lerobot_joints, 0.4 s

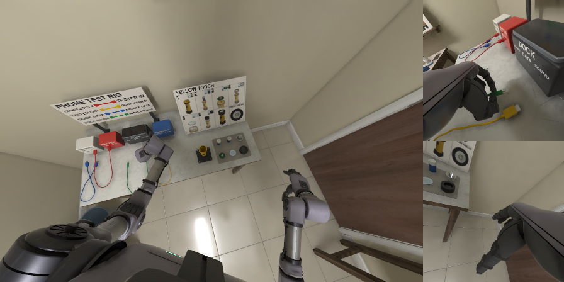R joints -18 15 121 10 -65 9, 383 -325 132, 0 0 -100, 100 0 0, 96, tips 15 -12 123, 26 105 124, 5 106 125, -16 106 122, -40 102 103. L joints -3 11 83 -24 -94 132, 332 469 33, 16 12 -98, 61 -79 0, 0, tips 15 -37 107, 22 -55 109, 5 -45 62, -12 -43 55, -28 -40 50. Torso joints 589. Base. Head 17 69. Camera 214 17 876, 35 11 -93, 30 -96 0
{"right_j1.pos": -18.3, "right_j2.pos": 15.2, "right_j3.pos": 121.1, "right_j4.pos": 9.5, "right_j5.pos": -65.2, "right_j6.pos": 8.6, "right_grip.pos": 100, "right_thumb_x.pos": 15.0, "right_thumb_y.pos": -12.0, "right_thumb_z.pos": 123.1, "right_index_x.pos": 25.9, "right_index_y.pos": 105.4, "right_index_z.pos": 124.4, "right_middle_x.pos": 5.0, "right_middle_y.pos": 106.2, "right_middle_z.pos": 125.3, "right_ring_x.pos": -16.1, "right_ring_y.pos": 106.2, "right_ring_z.pos": 121.7, "right_little_x.pos": -39.7, "right_little_y.pos": 102.0, "right_little_z.pos": 103.2, "left_j1.pos": -3.4, "left_j2.pos": 11.2, "left_j3.pos": 82.6, "left_j4.pos": -23.9, "left_j5.pos": -94.3, "left_j6.pos": 131.9, "left_grip.pos": 0, "left_thumb_x.pos": 15.2, "left_thumb_y.pos": -37.3, "left_thumb_z.pos": 107.4, "left_index_x.pos": 21.6, "left_index_y.pos": -54.8, "left_index_z.pos": 109.1, "left_middle_x.pos": 5.0, "left_middle_y.pos": -45.2, "left_middle_z.pos": 62.2, "left_ring_x.pos": -11.8, "left_ring_y.pos": -43.0, "left_ring_z.pos": 55.5, "left_little_x.pos": -27.8, "left_little_y.pos": -40.4, "left_little_z.pos": 50.4, "t1.pos": 589.1, "forward.pos": 0.0, "left.pos": 0.0, "turn_left.pos": 0.0, "pan.pos": 17.2, "tilt.pos": 68.6}

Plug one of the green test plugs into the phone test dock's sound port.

{"right_j1.pos": -18.3, "right_j2.pos": 15.3, "right_j3.pos": 121.1, "right_j4.pos": 9.6, "right_j5.pos": -65.3, "right_j6.pos": 8.7, "right_grip.pos": 100, "right_thumb_x.pos": 15.0, "right_thumb_y.pos": -11.9, "right_thumb_z.pos": 123.1, "right_index_x.pos": 25.9, "right_index_y.pos": 105.4, "right_index_z.pos": 124.4, "right_middle_x.pos": 5.0, "right_middle_y.pos": 106.2, "right_middle_z.pos": 125.3, "right_ring_x.pos": -16.1, "right_ring_y.pos": 106.2, "right_ring_z.pos": 121.8, "right_little_x.pos": -39.7, "right_little_y.pos": 102.0, "right_little_z.pos": 103.2, "left_j1.pos": 1.4, "left_j2.pos": 11.1, "left_j3.pos": 77.8, "left_j4.pos": -21.3, "left_j5.pos": -98.8, "left_j6.pos": 138.6, "left_grip.pos": 0, "left_thumb_x.pos": 17.7, "left_thumb_y.pos": -43.5, "left_thumb_z.pos": 104.6, "left_index_x.pos": 21.6, "left_index_y.pos": -47.8, "left_index_z.pos": 105.2, "left_middle_x.pos": 5.0, "left_middle_y.pos": -44.5, "left_middle_z.pos": 62.4, "left_ring_x.pos": -11.6, "left_ring_y.pos": -42.8, "left_ring_z.pos": 55.1, "left_little_x.pos": -27.6, "left_little_y.pos": -40.5, "left_little_z.pos": 50.3, "t1.pos": 589.1, "forward.pos": 0.0, "left.pos": 0.0, "turn_left.pos": 0.0, "pan.pos": 17.2, "tilt.pos": 68.6}
